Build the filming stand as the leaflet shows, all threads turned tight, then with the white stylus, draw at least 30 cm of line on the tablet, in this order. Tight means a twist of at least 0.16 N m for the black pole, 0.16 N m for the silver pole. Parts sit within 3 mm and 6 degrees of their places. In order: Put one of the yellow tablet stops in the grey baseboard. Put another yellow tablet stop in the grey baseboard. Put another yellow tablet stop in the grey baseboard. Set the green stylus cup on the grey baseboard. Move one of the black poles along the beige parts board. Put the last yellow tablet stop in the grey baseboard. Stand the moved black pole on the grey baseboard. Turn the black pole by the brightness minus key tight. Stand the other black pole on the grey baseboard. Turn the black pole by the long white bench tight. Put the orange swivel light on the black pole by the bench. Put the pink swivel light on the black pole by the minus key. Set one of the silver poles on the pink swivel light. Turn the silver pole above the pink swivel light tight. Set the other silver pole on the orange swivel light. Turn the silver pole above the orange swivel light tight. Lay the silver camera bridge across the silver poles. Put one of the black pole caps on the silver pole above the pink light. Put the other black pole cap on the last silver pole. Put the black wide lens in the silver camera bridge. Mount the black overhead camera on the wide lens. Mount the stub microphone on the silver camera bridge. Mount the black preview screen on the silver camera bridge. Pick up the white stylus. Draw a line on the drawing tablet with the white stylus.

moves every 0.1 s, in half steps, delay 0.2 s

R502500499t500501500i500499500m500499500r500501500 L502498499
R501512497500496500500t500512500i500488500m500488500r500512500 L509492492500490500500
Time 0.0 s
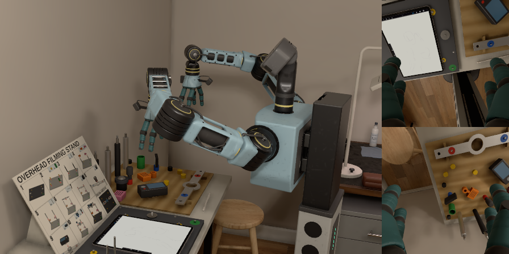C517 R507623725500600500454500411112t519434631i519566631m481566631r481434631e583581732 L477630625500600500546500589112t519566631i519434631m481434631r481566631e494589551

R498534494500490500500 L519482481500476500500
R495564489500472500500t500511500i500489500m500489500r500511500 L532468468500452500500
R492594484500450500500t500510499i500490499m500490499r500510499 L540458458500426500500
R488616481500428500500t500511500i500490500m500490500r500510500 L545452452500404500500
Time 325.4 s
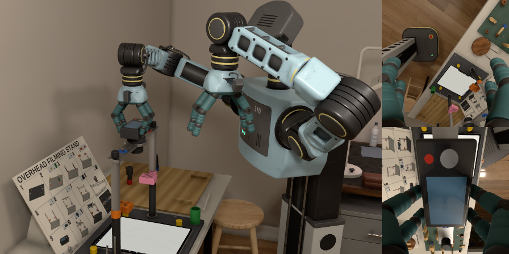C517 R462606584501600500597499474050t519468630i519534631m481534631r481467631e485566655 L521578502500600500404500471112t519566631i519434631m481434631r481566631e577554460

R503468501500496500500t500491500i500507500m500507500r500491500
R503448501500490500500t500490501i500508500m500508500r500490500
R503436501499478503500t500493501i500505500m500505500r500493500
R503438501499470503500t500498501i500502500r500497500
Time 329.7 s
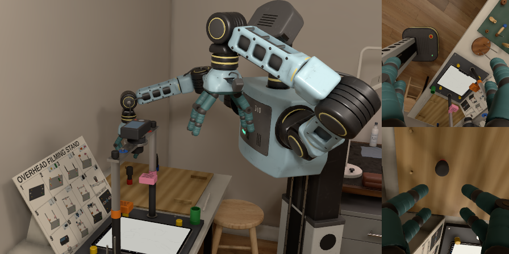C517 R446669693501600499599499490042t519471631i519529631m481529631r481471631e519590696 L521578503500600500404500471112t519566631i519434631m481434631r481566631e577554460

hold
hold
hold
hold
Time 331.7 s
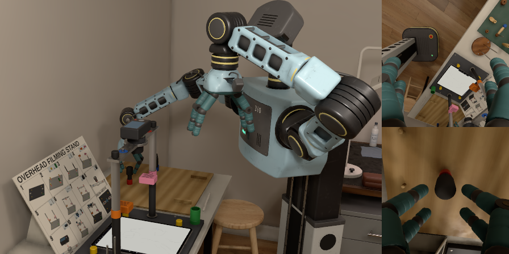C517 R445686694500600500600500491042t519471631i519529631m481529631r481471631e512593692 L521578503500600500404500471112t519566631i519434631m481434631r481566631e577553460

R503522501
R503506501
hold
hold
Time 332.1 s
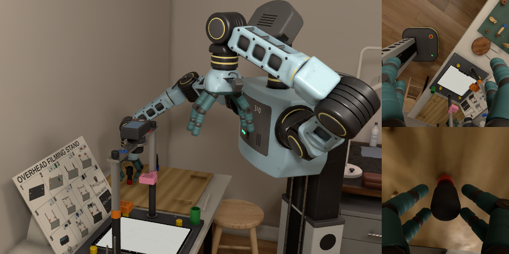C517 R445694694500600500600500491042t519471631i519529631m481529631r481471631e508595690 L521578503500600500404500471112t519566631i519434631m481434631r481566631e577553460

hold
R502500499t500512500i500489500m500488500r500511500
hold
R503500498t500512500i500488500m500488500r500511500
Rt500504499i500494499m500494499r500506499
Rt499518492i500473487m500473487r500527487
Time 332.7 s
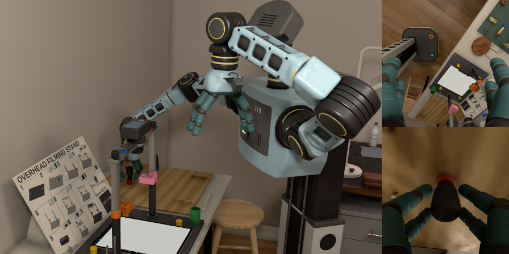C517 R445694694500600500600500491027t519479631i519522631m481522631r481478631e508596689 L521578503500600500404500471112t519566631i519434631m481434631r481566631e577553460

R502498499t500504500i500496500m500496500r500504500
Rt500501500i500498500m500499500r500501500
Rt500518492i500473486m500481490r500518490
Rt500532479i500454463m500462467r500538468
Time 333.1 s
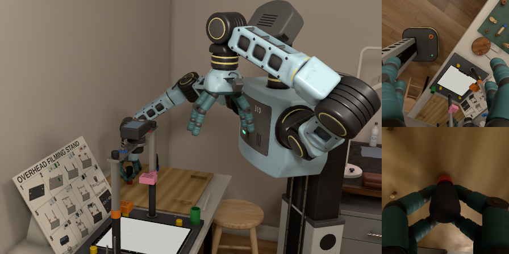C517 R445694694500600500600500491013t519485630i519514630m481506627r481493627e508596689 L521578503500600500404500471112t519566631i519434631m481434631r481566631e577553460

R502494499t500533477i500453459m500461464r500539465
R501474494500494500500t500531480i500455463m500465469r500535470
R500448488500486500500t500529483i500457466m500467472r500533473
R497414469500466500500t500528484i500457467m500468473r500532474
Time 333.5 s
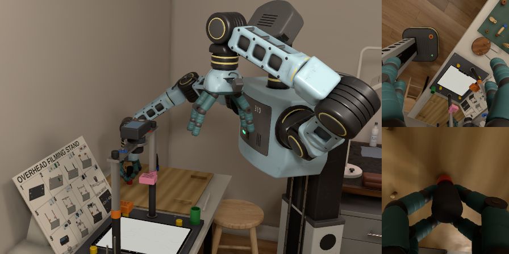C517 R445694694500600500600500491010t519487629i519514630m481504627r481495627e508596689 L521578503500600500404500471112t519566631i519434631m481434631r481566631e577553460

R494392447500444500500t500527484i500458468m500468474r500532475
R494378428500420500500i500458469m500469475r500531476
R498376416500402500500t500526485i500459470m500470476
R503378408499392498500r500530477
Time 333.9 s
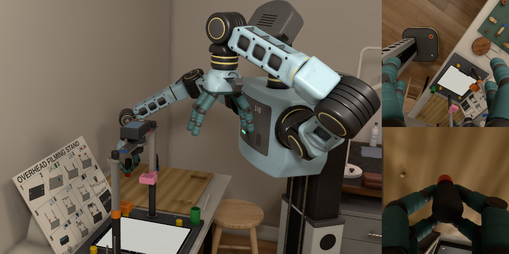C517 R444682690500600500600500508011t519487629i519514630m481504627r481495627e512592693 L521577503500600500404500471112t519566631i519434631m481434631r481566631e577553460

R507380403499388498500
R510382401499388498500
R516382399499388498500
R524384400501386497500
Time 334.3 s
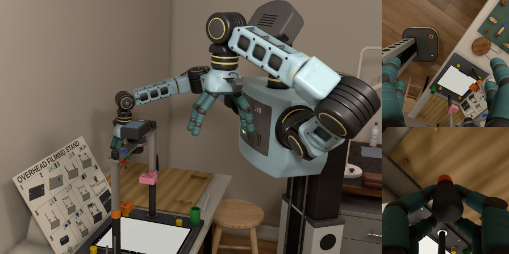C517 R443661674500600500577500564011t519487629i519514630m481504627r481495627e516589694 L521578503500600500404500471112t519566631i519434631m481434631r481566631e577553460

R530384398500386500500
R535386399499386498500e476478485
R541388400499386498500t499525486m500471477r500530478e471476481
R548390401501386497500e467470478
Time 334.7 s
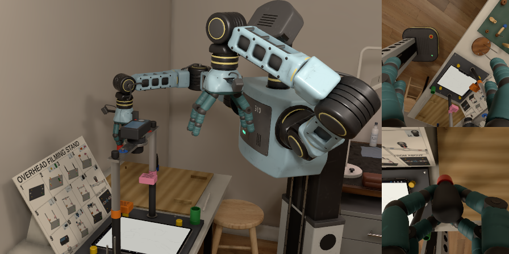C517 R446641657499600501519500598011t519487629i519514630m481504627r481495627e514587694 L521578503500600500404500471112t519566631i519434631m481434631r481566631e577553460

R554392402501386497500
R562394404501386497500
R568398407499388498500
R574404412499396498500
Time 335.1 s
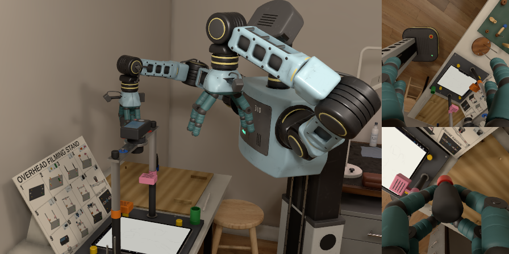C517 R453621640499600501453499588011t518487629i519514630m481504627r481495627e509582690 L521578503500600500404500471112t519566631i519434631m481434631r481566631e577553460

R576414418498408497500
R570436434500434496500e473466470
R556458450501458497500e483470477
R537480472499480498500e491482487
